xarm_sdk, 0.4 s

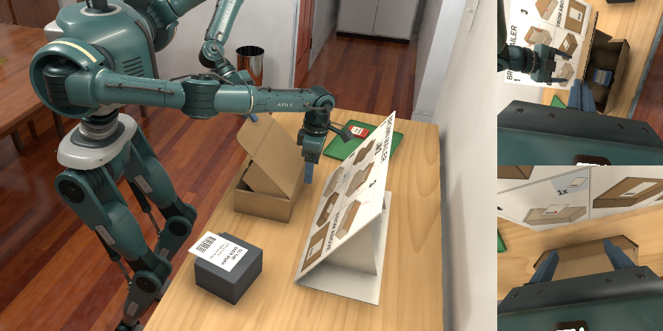R 610 -46 108, 0 0 -100, -7 -100 0, 85. L 433 -11 221, 64 -37 -67, -70 6 -71, 2. Base. Camera 664 -1048 831, -18 79 -59, 97 23 1
right.set_servo_cartesian([609.9, -46.5, 108.4, 179.8, -0.2, -4.3])
right.set_gripper_position(654)
left.set_servo_cartesian([432.6, -11.1, 221.1, -133.4, -13.2, -108.0])
left.set_gripper_position(15)
base.move(0.0, 0.0, 0.0)

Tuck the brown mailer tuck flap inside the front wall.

right.set_servo_cartesian([608.1, -45.3, 98.8, 179.9, -0.4, -4.3])
left.set_servo_cartesian([433.3, -11.1, 220.1, -133.6, -13.2, -108.0])
left.set_gripper_position(3)
base.move(0.2, 0.1, 0.0)
